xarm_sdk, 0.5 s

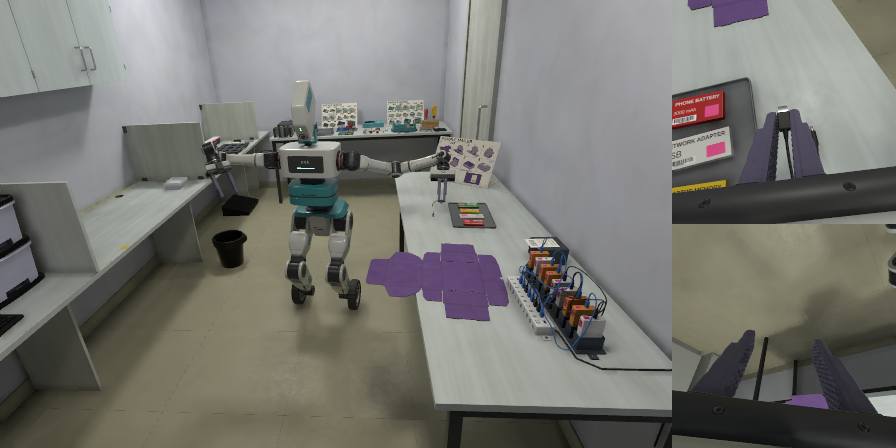R 427 -330 213, 33 47 -82, -82 57 0, 70. L 110 732 97, 70 -1 -71, -3 -100 -2, 15. Base. Camera 2152 694 860, -88 -24 -40, -24 97 -6
right.set_servo_cartesian([427.1, -330.4, 212.6, -179.9, 35.2, -124.8])
right.set_gripper_position(464)
left.set_servo_cartesian([109.8, 732.2, 96.9, -178.6, -44.6, -2.8])
left.set_gripper_position(98)
base.move(0.0, 0.0, 0.0)

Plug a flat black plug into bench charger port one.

right.set_servo_cartesian([427.2, -330.5, 212.1, -180.0, 35.2, -124.8])
left.set_servo_cartesian([218.8, 716.5, 155.7, -167.6, -40.8, -28.8])
left.set_gripper_position(2)
base.move(0.1, 0.0, 0.0)
